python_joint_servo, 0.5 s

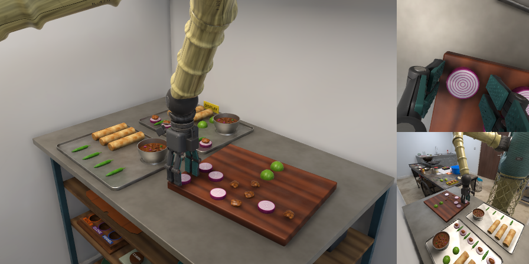R joints 114 40 24 107 -83 -38 -26, 664 -327 51, -1 0 -100, 98 -20 -1, 61. Torso joints 799. Base. Camera -115 -866 639, 77 48 -43, 53 -85 0
arm.servo_j([1.982, 0.694, 0.419, 1.874, -1.440, -0.662, -0.450])
arm.gripper.move(0.061)
torso.move(0.799)
base.move(0.000, 0.000, 0.000)

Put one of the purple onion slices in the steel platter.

arm.servo_j([1.968, 0.686, 0.417, 1.866, -1.447, -0.649, -0.443])
